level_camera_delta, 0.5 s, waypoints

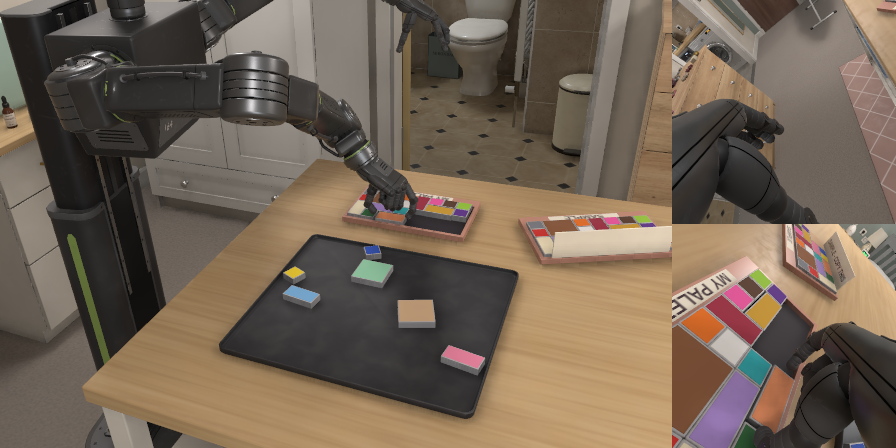R 75 621 1095, 0 100 0, 92 0 -40, 38, tips 11 5 100, 12 75 99, 5 38 53, -9 36 47, -18 35 43. L 170 405 1447, 0 100 0, -100 0 3, 81, tips 13 10 103, 18 -89 104, 3 -90 105, -11 -90 102, -24 -88 86. Base. Camera 1496, -2 50 86, 100 5 0

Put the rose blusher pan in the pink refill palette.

R508473453499503500503t501497499i500501500m500499507r501498506l500498505 L500500500 B500500500
